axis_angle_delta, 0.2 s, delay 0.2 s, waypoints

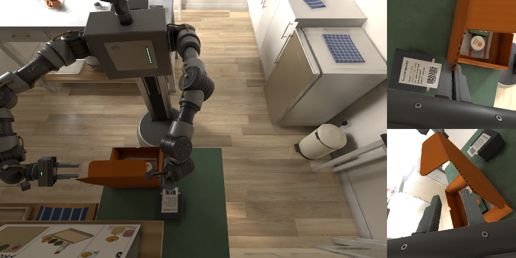R 638 -248 259, -2 94 -33, 79 -19 -59, 34. L 698 100 231, -6 -47 -88, -99 10 1, 2. Base. Camera 866 224 994, -45 5 -89, 10 100 0

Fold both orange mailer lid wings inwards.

right position: 1.2 -1.9 1.2; rotation: -0.78 -0.51 0.35 25.3; gripper: 3.5
left position: 0.0 0.0 0.1; rotation: 0.92 -0.38 -0.04 0.3; gripper: 0.4
base: 0.0 0.0 0.0
